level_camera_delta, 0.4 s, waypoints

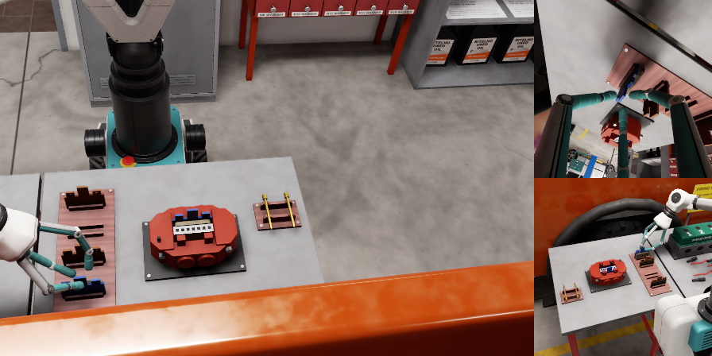R -247 947 536, 49 87 9, -17 0 98, 26, tips 0 -19 199, 16 10 199, -17 10 199. Camera 1027, 8 77 64, 100 -10 0

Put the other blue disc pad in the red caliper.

R500512500499500499488t500507500i495497500m505497500
